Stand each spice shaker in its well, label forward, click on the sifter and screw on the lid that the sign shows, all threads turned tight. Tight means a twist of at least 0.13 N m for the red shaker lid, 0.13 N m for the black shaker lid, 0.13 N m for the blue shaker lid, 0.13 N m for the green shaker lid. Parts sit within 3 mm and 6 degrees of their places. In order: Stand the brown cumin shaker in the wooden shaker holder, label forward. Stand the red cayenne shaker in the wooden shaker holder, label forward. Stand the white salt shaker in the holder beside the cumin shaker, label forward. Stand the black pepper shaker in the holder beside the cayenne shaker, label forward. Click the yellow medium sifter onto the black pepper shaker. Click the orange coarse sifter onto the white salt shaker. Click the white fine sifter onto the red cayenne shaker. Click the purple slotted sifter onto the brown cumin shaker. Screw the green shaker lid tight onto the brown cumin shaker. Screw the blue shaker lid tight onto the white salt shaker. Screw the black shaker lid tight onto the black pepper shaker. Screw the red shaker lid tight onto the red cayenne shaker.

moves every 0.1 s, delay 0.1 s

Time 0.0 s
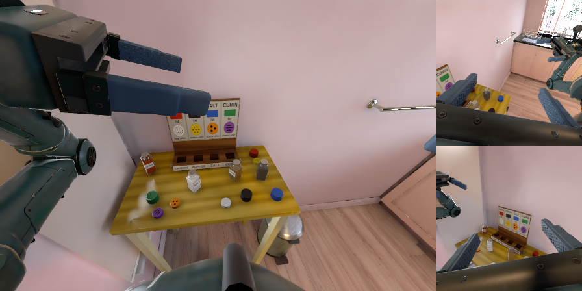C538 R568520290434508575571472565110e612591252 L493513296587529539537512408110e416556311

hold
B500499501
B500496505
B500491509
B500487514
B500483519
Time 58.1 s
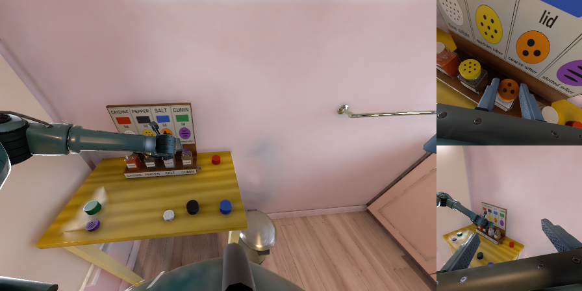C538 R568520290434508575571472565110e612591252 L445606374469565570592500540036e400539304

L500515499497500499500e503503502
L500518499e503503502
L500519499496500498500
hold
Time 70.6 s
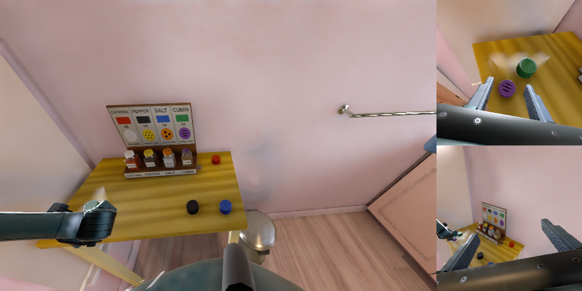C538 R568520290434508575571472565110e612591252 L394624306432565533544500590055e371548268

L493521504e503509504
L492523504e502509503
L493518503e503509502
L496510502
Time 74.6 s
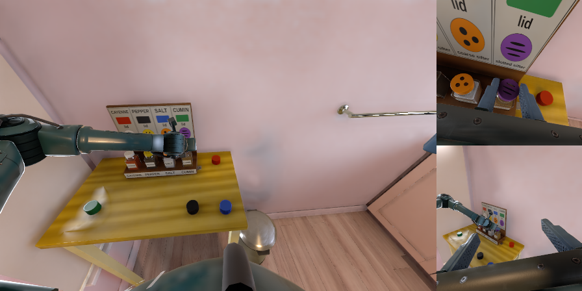C538 R568520290434508575571472565110e612591252 L466602375495565576600500507036e403542306

L500510500
L500511500
L500513500499501500500
L500514500498501500500
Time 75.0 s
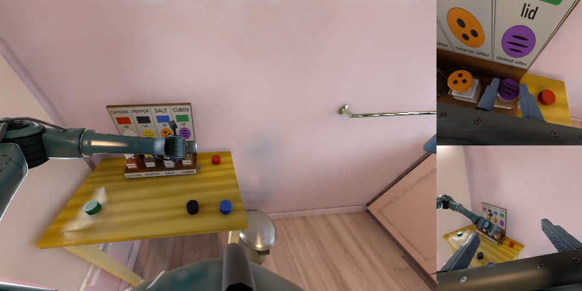C538 R568520290434508575571472565110e612591252 L466606375495565576600500507036e403544306

L500517499496500500500
L500520499
L499521499
hold
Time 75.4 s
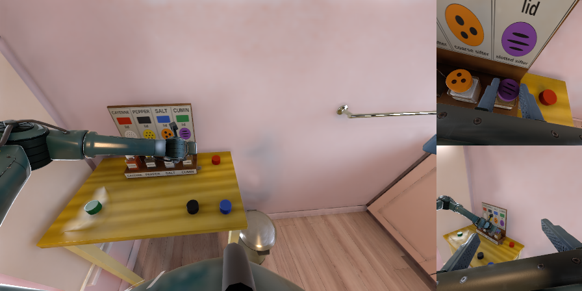C537 R568520290434507575571472565110e611592253 L466607376495565576600500507036e404545308

hold
L500512499496500500500
L500504499498500500500e499495500
L500498499
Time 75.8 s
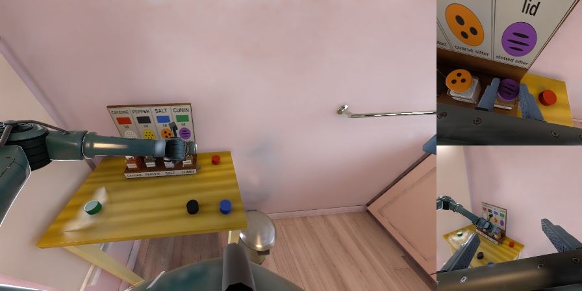C537 R568520290434508575571472565110e612591252 L466606376495564576600500507036e404545307

L500494499
L500493500500500500500
hold
hold
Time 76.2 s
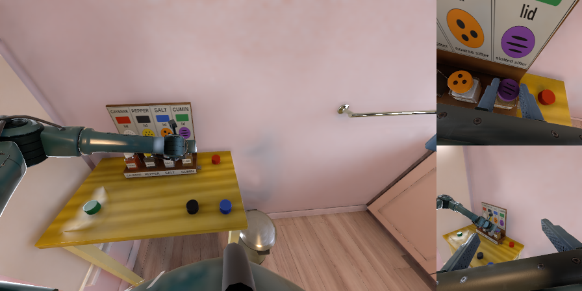C538 R568519290434508575571472565110e612591252 L466604375495565576600500506036e403543306

hold
L500503500
L500507500500500500519
L500506500
hold
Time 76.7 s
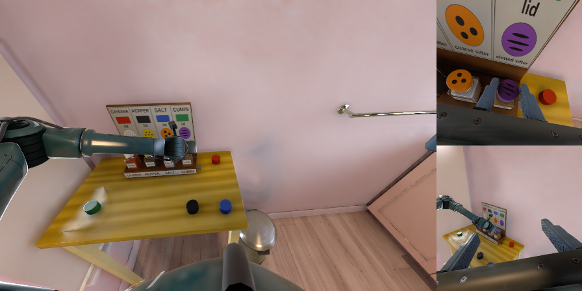C538 R568519290434508575571472565110e612591252 L466606375495565576600500507043e404543306

hold
hold
hold
L499492494500500500506
L498484487499501500500
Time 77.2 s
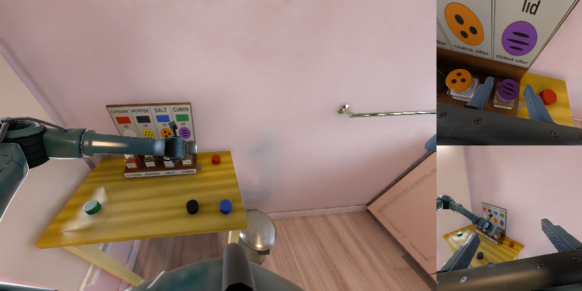C538 R568520290434508575571472565110e612591252 L466606375495565576600500506055e404544306

L489485484496504500500
L479493483493508500500
L469501480490511500500
L463504477488513500500e462490463
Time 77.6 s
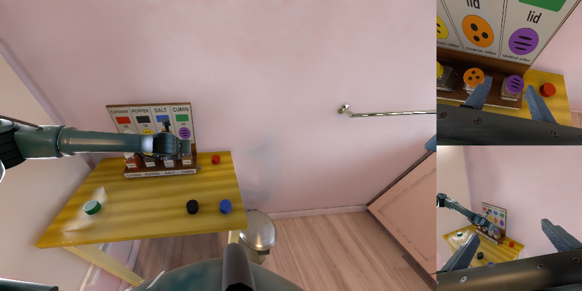C538 R568520290434508575571472565110e612591252 L461601369499569572600500501061e395540301

L461506475488514501500e464491460
L461508474488514502500
L461511475487514503500
L460512475487514503500
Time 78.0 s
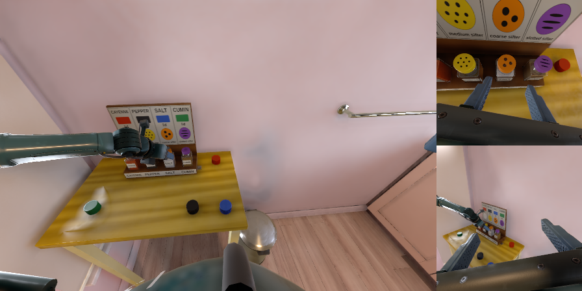C538 R568520290434508575571472565110e612591252 L442604357512582556598500478061e378538281

L460512475488514503500
L459513474488514504500
L459514474488514506500
L459515474488514506500
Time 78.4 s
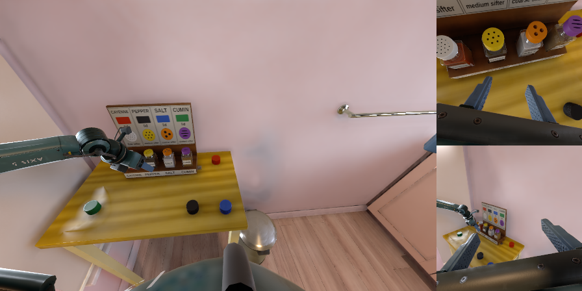C538 R568520290434508575571472565110e612591252 L425609347517591537591500459061e371540268

L458516474489514506500
L457516474489514507500
L457516474489514508500
L457516475490514508500
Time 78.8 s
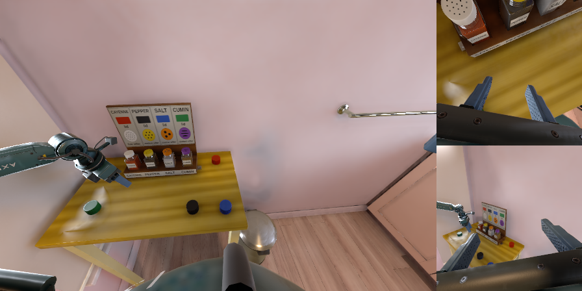C538 R568520290434508575571472565110e612591252 L407616336513597518581500441061e368542260

L457517475490515508500
L458516476491514508500
L464514479493512508500
L472512483494509507500
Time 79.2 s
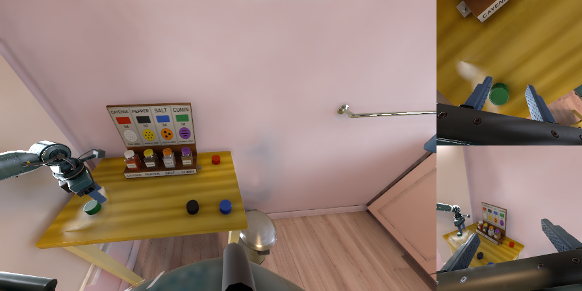C538 R568520290434508575571472565110e612591252 L390622327506600504569499428061e367543256

L485506491497505504500
L494502497
hold
L500500501
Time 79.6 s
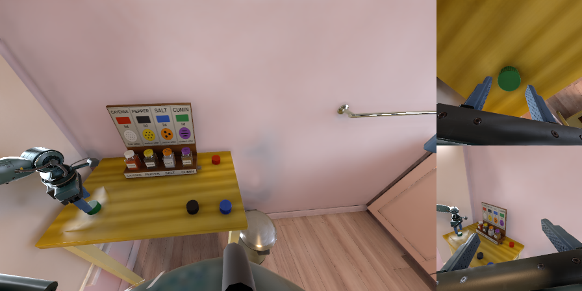C538 R568520290434508575571472565110e612591252 L383625322500600499562500422061e367544254

L501502501
L501511500
L500520500
L500522501
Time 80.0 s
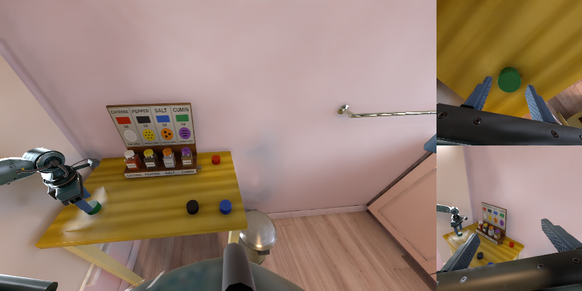C538 R568520290434508575571472565110e612591252 L383627322499600499562500422061e367544255

L500519500
L500511500
hold
hold
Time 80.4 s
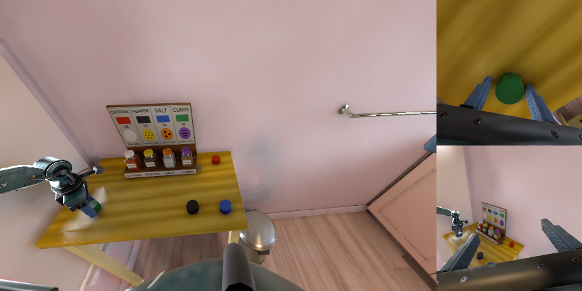C538 R568520290434508575571472565110e612591252 L383635322500600499562500422061e368544258

L500500500500500500460
L500500500500500500460
L500500500500500500460
L500500500500500500460
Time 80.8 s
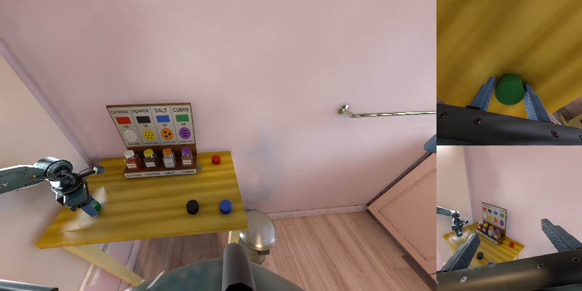C538 R568520290434508575571472565110e612591252 L383635322500600499562500422046e368544258

L500500500500500500490
L500500500500500500490
L500500500500500500490
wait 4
L503488502500502500500
L509477505500504500500
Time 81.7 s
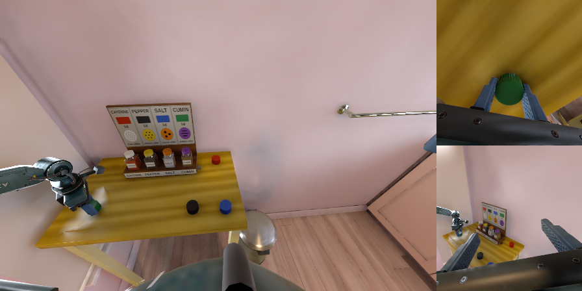C538 R568520290434508575571472565110e612591252 L383634322500600499562499422043e368544258

L521471513500509500500
L531470520500515500500
L538471524499519500500
Re500500501 L539473524499519500500e510489531
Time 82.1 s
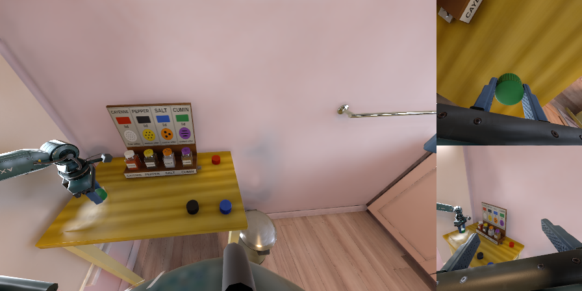C538 R568520290434508575571472565110e612591252 L393622329499600499548500412043e369543261

L540475526500519500500
L539477525500519500500
L539480525500519499500
L539480525500520499500
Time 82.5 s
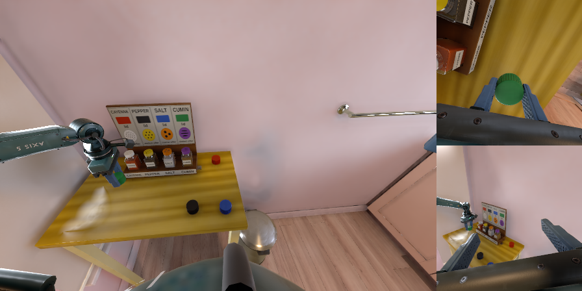C538 R568520290434508575571472565110e612591252 L412610341499600499518499402043e376537278

L539482525500519500500
L540484525501519500500
L540486525501519500500
L539488524500519500500
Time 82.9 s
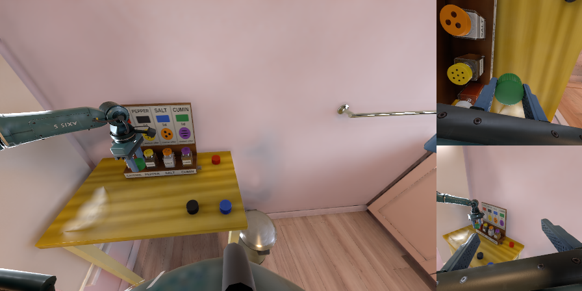C538 R568520290434508575571472565110e612591252 L429603351499600499489499401043e386534292

L539489525500519500500e532491530
L539492525500519500500
L540494525501520500500
L539498524500520499500
